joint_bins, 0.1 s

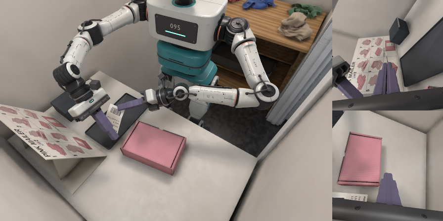R joints 93 13 -81 48 110 -72 -60, 650 7 181, 15 58 -80, 99 -2 17, 0. L joints 71 41 -84 114 41 -22 -27, 523 -59 163, 49 -82 -30, -53 0 -85, 0. Torso joints 358. Base. Camera 859 360 800, -51 -31 -80, -48 88 -3

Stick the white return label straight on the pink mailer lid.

128 128 128 128 128 128 128 2 134 142 120 131 137 138 121 0 128 128 128 128
